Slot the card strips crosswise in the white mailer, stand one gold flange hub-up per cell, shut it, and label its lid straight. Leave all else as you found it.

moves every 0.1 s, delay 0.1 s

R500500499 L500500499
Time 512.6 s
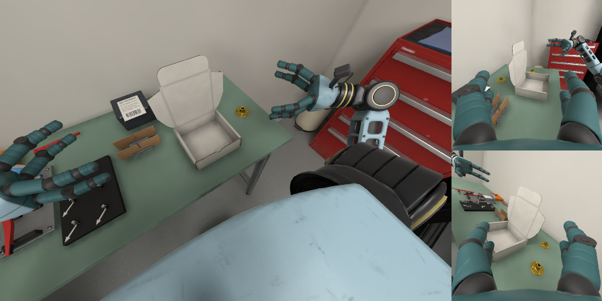C559 R535565337402507521518466592112t519434631i519566631m481566631r481434631e584609265 L433559284563511577578503437112t519566631i519434631m481434631r481566631e404597179 E470558

R500497499 L500497499
R500492499e500492500 L500492499e500492500
R500483499e500483500 L500483499e500484500
R501475499e500476500 L501475499e500476500
R501469499e502473503 L501469499e497472502
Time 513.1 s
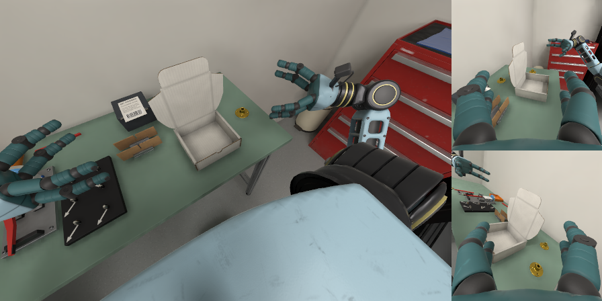C559 R535564336402507521517466592112t519434631i519566631m481566631r481434631e584609266 L433558284562511577578503437112t519566631i519434631m481434631r481566631e404596180 E470558

R501469499e502473503 L501469499e496472502
R500472500e501474502 L500472500e498474501
R500474499e500475500 L500475500e500475500
R500475499e499475500 L500475499e500475500
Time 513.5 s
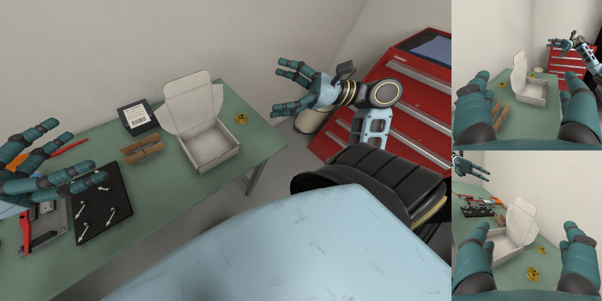C559 R535563337402507521517466592112t519434631i519566631m481566631r481434631e585607267 L433557284563511577578503437112t519566631i519434631m481434631r481566631e403595180 E470558

R500475499e499475500 L500475499e501475500
R500474499e500474500 L500474499e500475500
R501475499e500475499 L500475499e501475500
R501480499e498476497 L500479499e504477498
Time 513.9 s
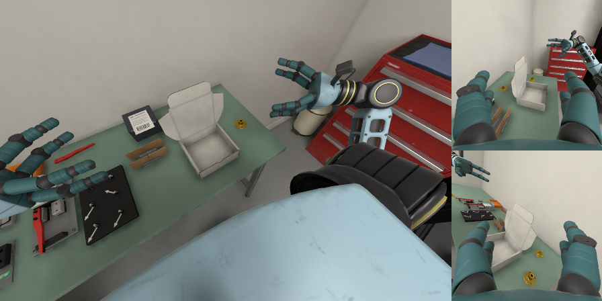C559 R535563336402507521517466592112t519434631i519566631m481566631r481434631e585607267 L433557284563511577578503437112t519566631i519434631m481434631r481566631e403595180 E470558

R501487499e497482496 L501487499e505484497
R500494499
hold
hold
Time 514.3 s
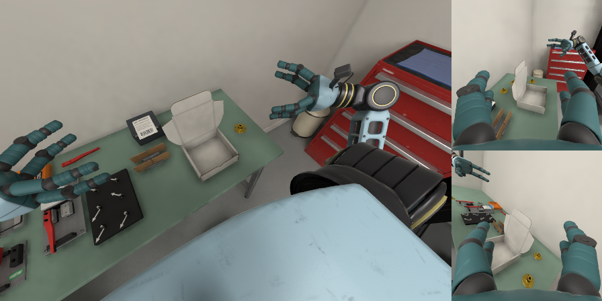C559 R535565336402507521518466592112t519434631i519566631m481566631r481434631e584609265 L433559284562511577578503437112t519566631i519434631m481434631r481566631e404597180 E470558

hold
B501495501
B504483504
B507468508
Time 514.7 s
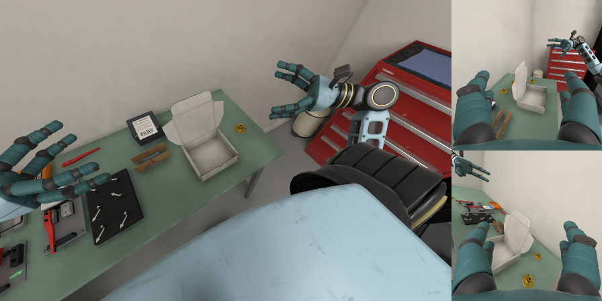C558 R535564337403507521517465592112t519434631i519566631m481566631r481434631e585609267 L433559285563510577578503437112t519566631i519434631m481434631r481566631e406597181 E470558

B510456511
B512448512
B513446512
B512449512
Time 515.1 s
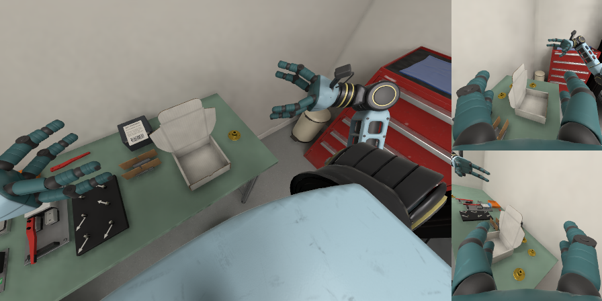C559 R535565337402507521518466592112t519434631i519566631m481566631r481434631e586609268 L433558284563511577578503437112t519566631i519434631m481434631r481566631e406597181 E470558

B510457511
B507469508
R497498496 B504484504
hold
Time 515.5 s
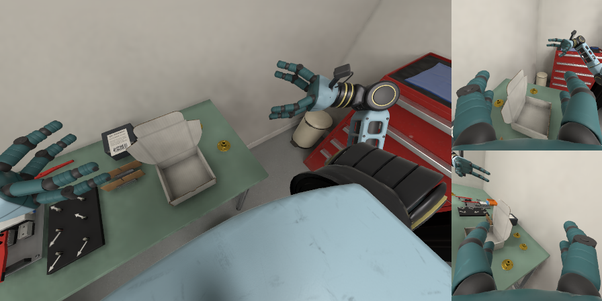C559 R534565336402507521517466592112t519434631i519566631m481566631r481434631e583609264 L432558284562511577578503437112t519566631i519434631m481434631r481566631e403597178 E470558

hold
L498500497
hold
hold
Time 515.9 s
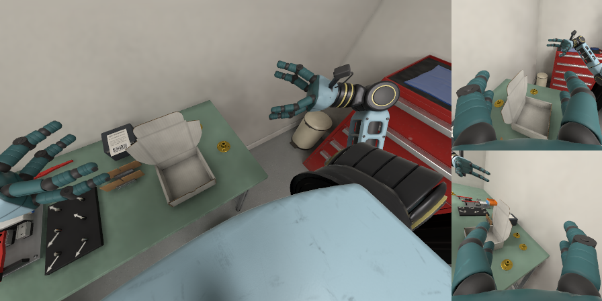C559 R535565337403507521517465592112t519434631i519566631m481566631r481434631e585609266 L433559284563511577578503437112t519566631i519434631m481434631r481566631e405597180 E470558

hold
hold
hold
E503499
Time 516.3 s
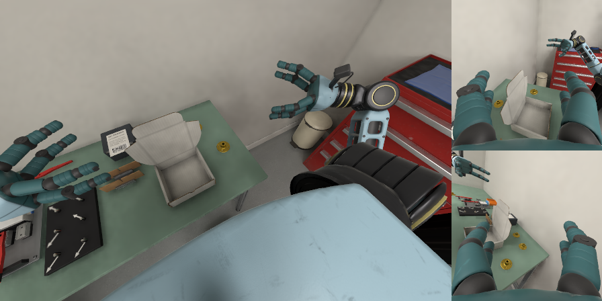C559 R535565337402507521517466592112t519434631i519566631m481566631r481434631e584609265 L433559284562511577578503437112t519566631i519434631m481434631r481566631e404597179 E470558

E521496
E551490
E581483
E597480
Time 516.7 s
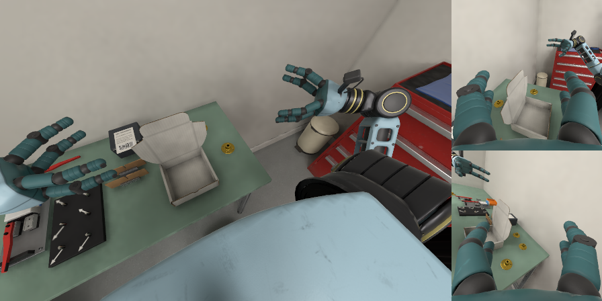C557 R547565331406507533529466589112t519434631i519566631m481566631r481434631e587609255 L440559292571511569569503428112t519566631i519434631m481434631r481566631e398597191 E477557

E593481
E568486
hold
hold
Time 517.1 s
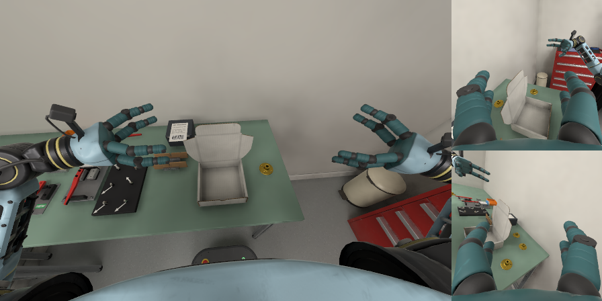C553 R581567305425507566560466572112t519434631i519566631m481566631r481434631e589611219 L466561309592511537537503407112t519566631i519434631m481434631r481566631e391599231 E499552

hold
hold
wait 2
R499501500t500501500i500499500m500499500r500501500 L500500499499500499500t500499500i500501500m500501500r500499500
R497505504498500499500t500512500i500488500m500488500r500512500 L499501502495501494500t500488500i500512500m500512500r500488500
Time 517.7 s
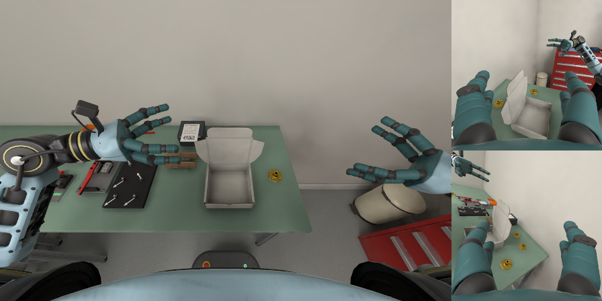C552 R582567304426507567561466571112t519434631i519566631m481566631r481434631e589611218 L468561309593511536536502407112t519566631i519434631m481434631r481566631e391599233 E500552

R494512510495501498500 L498503506488501487500
R488522520490502496500t500511500i500489500m500489500r500511500 L496506512478502477500t500489500i500511500m500511500r500489500
R482532530485502495500t500511499i500490499m500490499r500510499 L493510517468502468500t500489500i500511500m500511500r500489500
R479539536482503493500t500511500i500490500m500490500r500510500 L489512521462502462500t500489500i500511500m500511500r500489500
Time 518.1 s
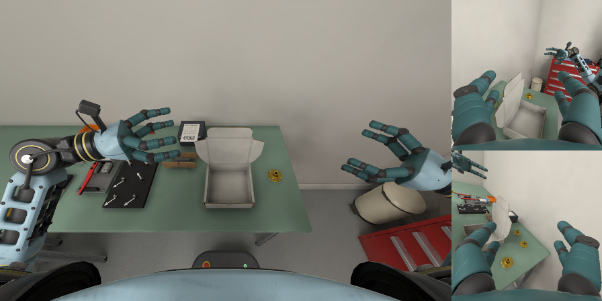C552 R578574310427516567561471574087t519449631i519552631m481552631r481448631e592610218 L467562313594496533531473409088t519552631i519447631m481447631r481553631e395603232 E500552

R477543538481503493500t500511500i500489500m500489500r500511500 L486514524459501460500t500489500i500511500m500511500r500489500
R477543538481503492500t500512500i500489500m500489500r500511500 L484515525458500460500t500489500i500511500m500511500r500489500
R477543539481503492500t500512500i500489500m500489500r500511500 L482516526458500461500t500489500i500511500m500511500r500489500
R477543539481504492500t500512500i500489500m500489500r500511500 L482517526459499461500t500489500i500511500m500511500r500489500
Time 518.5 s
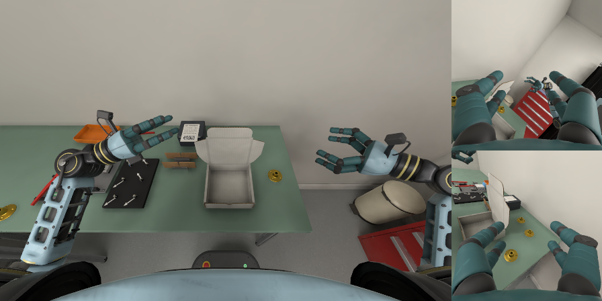C553 R571588322430535563561482577064t519462631i519541631m481541631r481459631e600606223 L462566321588472539508428431065t519539631i519458631m481458631r481542631e403609228 E500552

R477544539481504492500t500512500i500489500m500489500r500511500 L483518527459499460500t500488500i500511500m500511500r500489500
R477543538481504492500t500512500i500488500m500488500r500512500 L483519527459498459500t500488500i500512500m500512500r500488500
R479541536482504492500t500505500i500488500m500488500r500512500 L484520526459498459500t500487500i500512500m500512500r500488500
R483532529486503493500t500505500i500493500m500493500r500507500 L486521525459498458500t500494500i500513500m500513500r500487500
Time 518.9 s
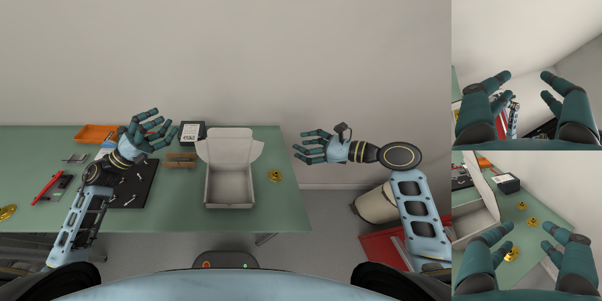C553 R563604336436555554562494578036t519476631i519529632m481529632r481471632e607601238 L455572331569457558466410474037t519525632i519471632m481471632r481529632e409612224 E500552

R488522521490502495500t500503500i500494500m500494500r500506500 L487520523460498458500t500494499i500506499m500506499r500494499
R494512511t500505499i500495499m500495499r500505499 L488520522460497458500i500506499m500506499r500494499
Rt500510497i500485495m500485495r500515495 L489519521460497458500t500493498i500508497m500508497r500492497
R499501500t500501500i500498500m500498500r500502500 L489519519460497458500t500499500i500503500m500503500r500497500
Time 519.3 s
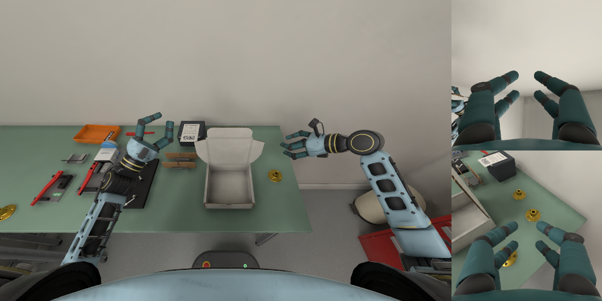C553 R559612343441564549563500577024t519481631i519521631m481521631r481479631e607600245 L450579340546462580424436513021t519518631i519481631m481481631r481519631e410612222 E500552

R499499499500501500500t500498501 L490518518459497459500t500495498i500509497m500509497r500491497
L490517516458497460500t500502501i500498501m500498501r500502501e471485516
L490517514458496461500i500498501m500498501r500502501e470483521
Rt500499500 L490517511457495462500e472483526
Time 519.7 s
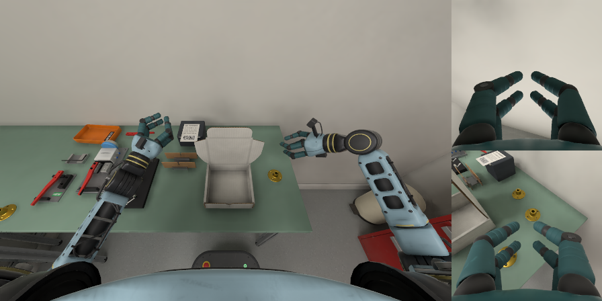C553 R559612343441564549564500577022t519481631i519519631m481519631r481481631e607600245 L446587348528491596404500528015t519516631i519485630m481485630r481515630e402608226 E500552

L491516509456494463500e475483531
L491516507455492464500
L492518505454491465500
L493519501453490467500
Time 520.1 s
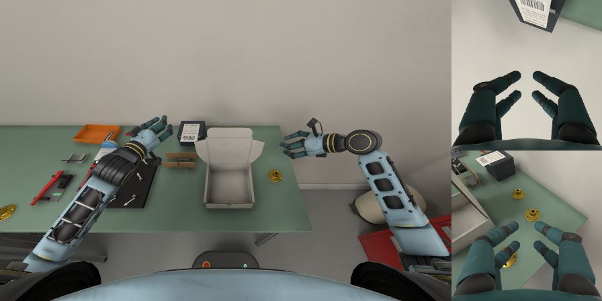C553 R559612343441564549564500577023t519480631i519520631m481520631r481480631e607600245 L443594351524526594412547510017t519517631i519483631m481483631r481517631e395603237 E500552

L494519499453489468500
L496520495453487469500
L497522493452486469500
L499524490452485470500
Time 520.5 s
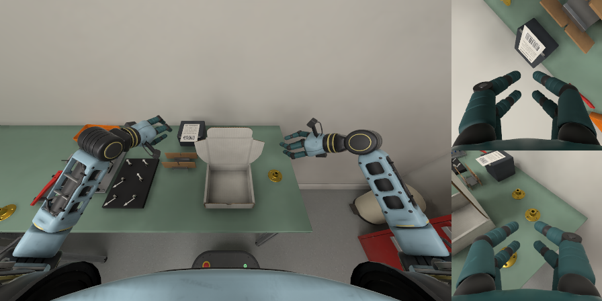C553 R559612343441564549564500577023t519480631i519520631m481520631r481480631e607600245 L441602351530563572439571464018t519517631i519483631m481483631r481517631e396601250 E500552

L501525488452485470500
L502526486452484470500
L502527484452485470500
L502527482452486471500
